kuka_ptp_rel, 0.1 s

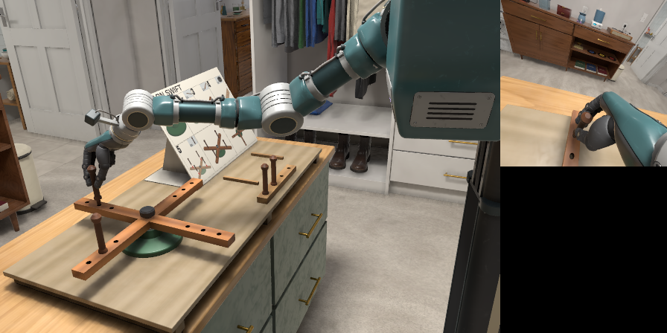R joints 50 13 -36 59 14 -60 59, 762 -103 168, 17 27 -95, 89 -45 3, 6, tips 15 34 124, 24 54 125, 7 56 125, -10 40 58, -20 38 54. Torso joints 683. Base. Camera 169 756 619, 22 -89 -40, -98 -22 -4

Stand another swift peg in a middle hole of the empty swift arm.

PTP_REL {A1 -0.11, A2 -0.10, A3 -0.03, A4 -0.33, A5 -0.11, A6 0.38, A7 0.04}
GRIP(0.0)
